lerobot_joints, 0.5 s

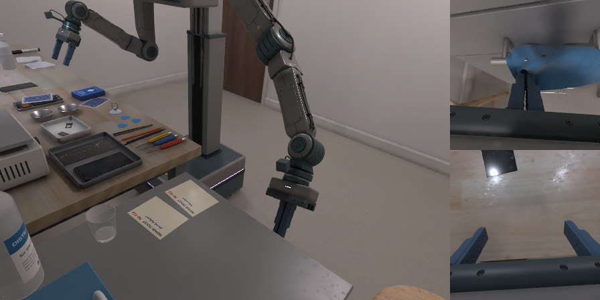R joints -3 1 128 1 -95 0, 483 -240 820, 50 0 -87, 0 -100 0, 110. L joints 8 52 30 104 -34 -87, 443 861 643, 63 19 -75, -2 -96 -27, 2. Torso joints 722. Camera 895 1081 1149, -64 -57 -51, -69 72 5
{"right_j1.pos": -2.6, "right_j2.pos": 0.5, "right_j3.pos": 127.6, "right_j4.pos": 0.5, "right_j5.pos": -95.1, "right_j6.pos": 0.4, "right_grip.pos": 100, "left_j1.pos": 8.0, "left_j2.pos": 52.2, "left_j3.pos": 29.5, "left_j4.pos": 103.5, "left_j5.pos": -33.6, "left_j6.pos": -87.2, "left_grip.pos": 2, "t1.pos": 722.0}

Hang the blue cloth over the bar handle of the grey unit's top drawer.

{"right_j1.pos": -2.6, "right_j2.pos": 0.5, "right_j3.pos": 127.6, "right_j4.pos": 0.5, "right_j5.pos": -95.1, "right_j6.pos": 0.4, "right_grip.pos": 100, "left_j1.pos": 9.9, "left_j2.pos": 51.3, "left_j3.pos": 25.9, "left_j4.pos": 108.6, "left_j5.pos": -33.8, "left_j6.pos": -93.1, "left_grip.pos": 3, "t1.pos": 722.0}
